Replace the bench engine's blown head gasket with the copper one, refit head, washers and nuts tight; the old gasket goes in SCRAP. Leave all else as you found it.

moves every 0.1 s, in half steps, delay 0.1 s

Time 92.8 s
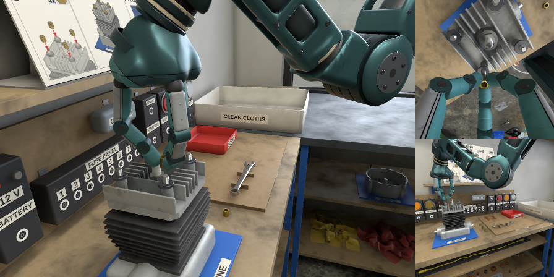C522 R485540334500600500600500505007t500488652i509505652m489506652e554518355

hold
R500500500
hold
R506496511500506500500
R514488534500522500500
R527488561500538500500
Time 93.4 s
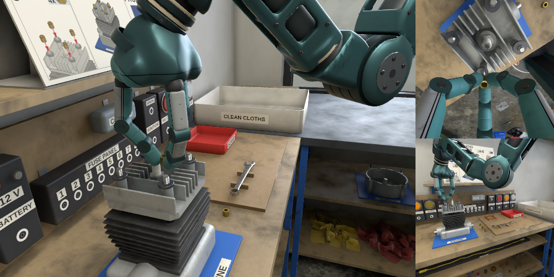C522 R487538338500600500600500494007t500488652i509505652m489506652e554519356

R538494586500550500500t500521488i475485481m526484480
R551498599499558499500m526484480
R558500600500560497500t500523486i472484477m529482477
R561514592501560499500t500525483i469482473m532481473
R562534582501560499500t500527482i468482472m533480471
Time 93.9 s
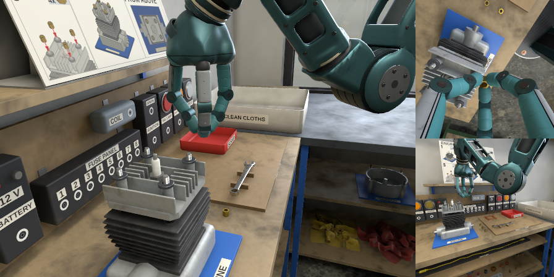C522 R500539361499600499586500449007t500488652i509505652m489506652e563525364

R562554571501562499500m533480471
R558570561501562499500t500526483m533480471
R550584549501560499500t500524485i470483476m531481475
R541596538501560499500t500521487i473485479m528483478
R527606524501560499500t500519489i476486482m525484482
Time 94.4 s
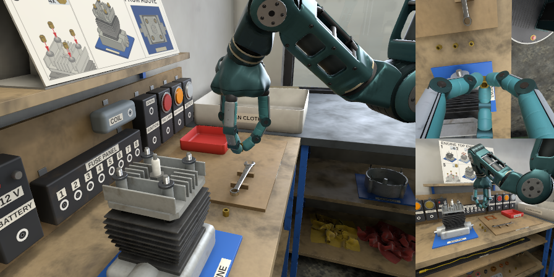C522 R516562377500600499539499408007t500488652i509505652m489506652e581531370

R516610513501560499500t500521487i473485479m528483478
R509612506501560499500t500524485i471483476m530481475
R503614503500560500500t500526483i468482472m533480471
R501596501501546501500m533480471
R501566501501524501500m533480471
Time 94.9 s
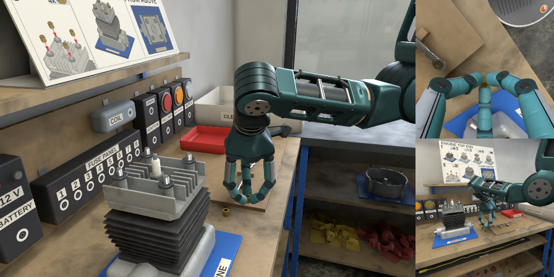C522 R517588378500600500493500400006t500489652i509505652m489506652e581531370

R500538500m533480471
R500522500
R500514500t500524485i470483476m531481475
Rt500519489i476487482m524484482
Rm524484482
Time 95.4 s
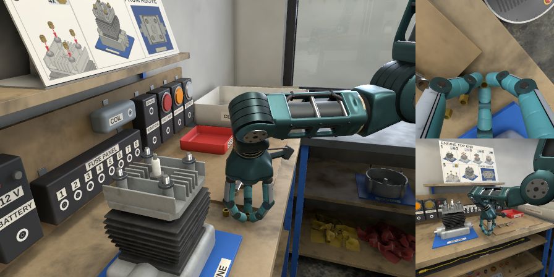C522 R517595378500600500490500401007t500488652i509505652m489506652e580531370

Rm524484482
Rt500520488i475486481m526483481
Rt500511495i486492492m514491492
R500500500500498500500t500501500i499500500m501500500
Rt500499500i501500500m499500500
Rt500499499i501501499m499501499
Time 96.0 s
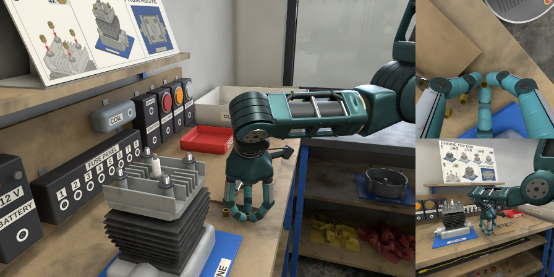C522 R517594378500600500490500400009t500487653i510506653m488507653e581531370

Rt500498499i501501499m499501499
Rt500498499i502501499m498501499
R499494499t500491500i509505500m492505500
R500482500t500490500i510506500m489506500
R500460500500496500500t500493501i508505501m493504501
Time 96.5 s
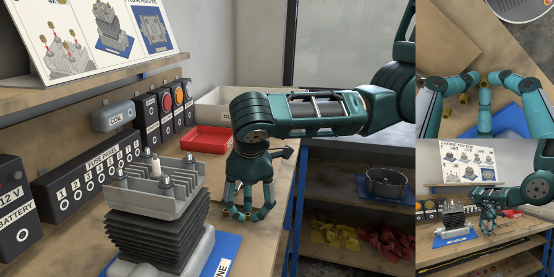C522 R517593378500600500491500400025t500479652i517510652m482511652e581531370

R499436499500484500500
R497414497500470500500
R496396499500460500500
R492388497500452500500
R484388493501450499500
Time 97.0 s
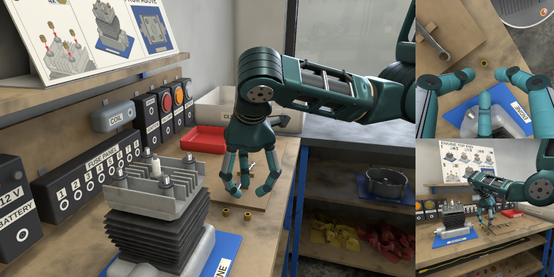C522 R516569378499600500520500402032t500476653i521512653m479512653e582531370

R473394485501450499500
R458400475500450500500
R445412462499450499500
R435426452499450499500
R426442441500450500500
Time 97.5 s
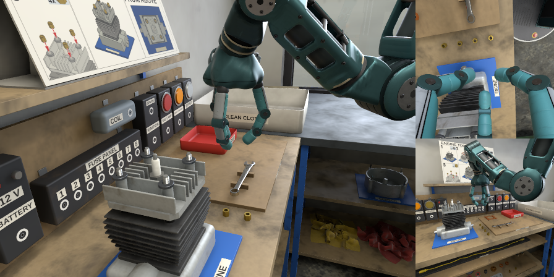C522 R504544370500600500562500422032t500476653i521512653m479512653e566526366

R422462431500452500500
R422480425500452500500
R425492420499452501500
R436500425499458501500
R452506441499466501500
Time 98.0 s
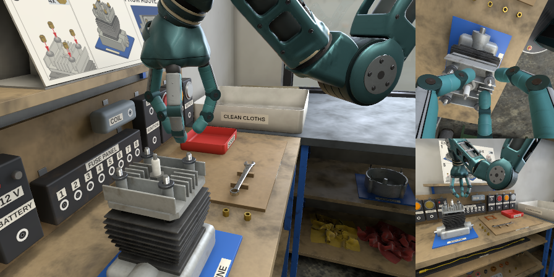C522 R485538352501600501588499453032t500476653i521512653m479512653e551517358

R470508462497478503500
hold
hold
R501500501
hold
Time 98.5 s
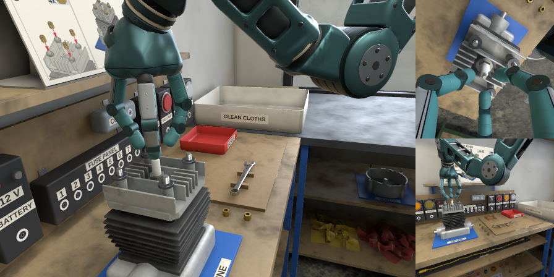C522 R480539345500600500594500465032t500476653i521512653m479512653e549516357

R500510500500500500500
R500526500
R500536500
R500534500
R501526501
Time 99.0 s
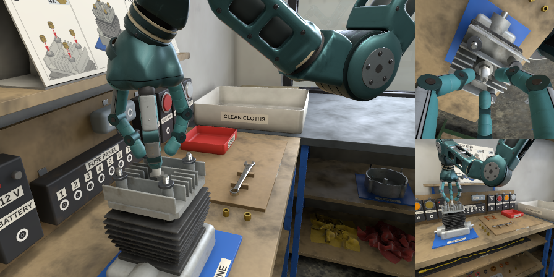C522 R480545345500600500594500465032t500476653i521512653m479512653e552518358

hold
hold
hold
Rt500505500i495497500m505497500
hold
Rt500505500m505497500
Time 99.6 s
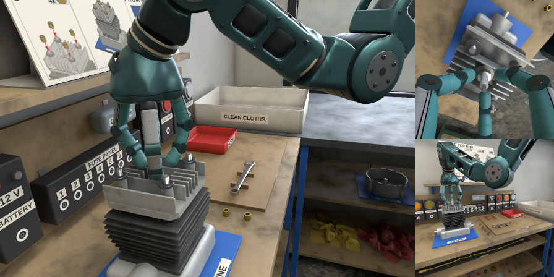C522 R480547345500600500594500465028t500478653i520511653m480511653e552518358

Rt500505500i495497500m505497500
Rt500505500i495497500m505497500
Rt500505500i495497500m505497500
Rt500505500i495497500m506497500
Rt500505500i495497500m506497500
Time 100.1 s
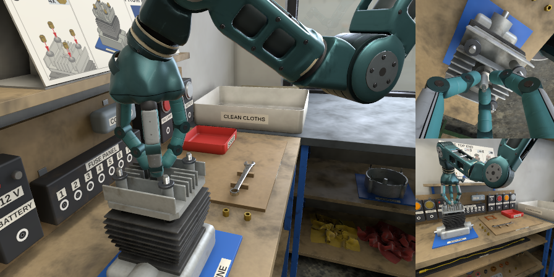C522 R480547345500600500594500465012t500486653i512507653m488507653e552518358

Rt500500499i495497499m502499499
Rt500502499i498499499m504498498
Rt500513493i485492490m516490489
Rt500523487i475485480m527484479
Ri475486481m527484480
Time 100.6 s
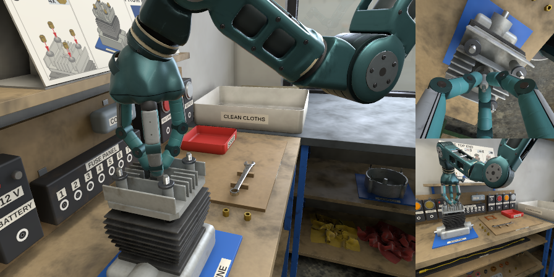C522 R480547345500600500594500465006t500488652i509505652m490506653e552518358

Ri476486482m526485481
Rt500520488
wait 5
R500494500
R500488500
R500480500t500522487i475486481m527484479
R500474500t500524485i472484478m530482476
R500464500t500526483i470482474m532480472
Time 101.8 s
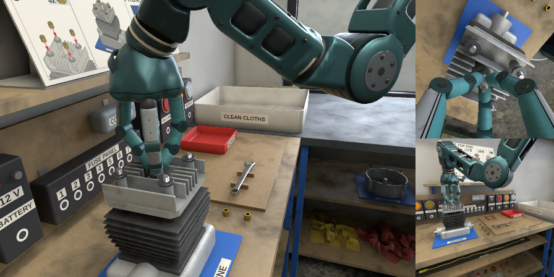C522 R480545345500600500594500465006t500488652i509505652m490506652e552518357

R501446501t500528481i469482472m534480470
R501436501t500528482
R501438504
R501452527500508500500
R499472564500520500500
